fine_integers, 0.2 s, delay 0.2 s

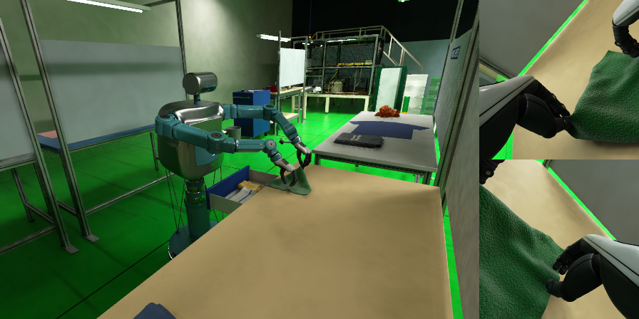R 654 77 843, 2 0 -100, 100 7 2, 21, tips 16 31 123, 21 66 124, 4 69 124. L 656 266 882, 5 0 -100, -99 9 -5, 0, tips 15 -35 124, 21 -48 125, 4 -45 124. Base. Camera 1232 -1056 1435, -59 74 -34, 79 61 -3
65437,7732,84339,21313,22816,244,2128,1613,3121,12253,2068,6627,12397,413,6871,12437,65635,26601,88164,-20961,22898,-588,0,1490,-3465,12412,2131,-4763,12471,443,-4536,12445,0,0,0

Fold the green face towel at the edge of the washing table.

65820,7786,84098,21310,22811,252,3593,1496,2112,12406,2066,7193,12538,413,7234,12510,65631,26598,88148,-20971,22894,-582,0,2042,-7240,10482,1710,-2230,10965,538,-3426,11713,-10,12,2
